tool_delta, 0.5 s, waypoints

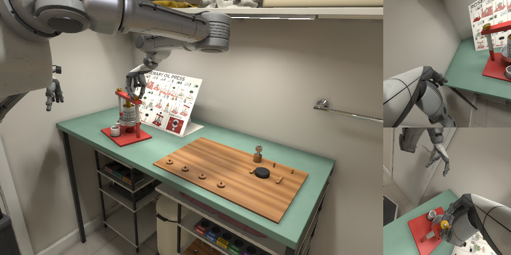R -231 305 1079, 1 100 -1, -93 1 36, 18, tips 16 35 133, 26 70 135, 7 68 134, -11 44 68. L -569 338 1029, 0 100 0, 17 0 -99, 104, tips 9 10 133, 25 -112 135, 6 -113 135, -11 -113 131. Base. Camera 1370, 1 38 92, 100 -3 0

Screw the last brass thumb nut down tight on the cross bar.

R503502501499501616485t501518494i499490497m500493497r500501495 L500500500
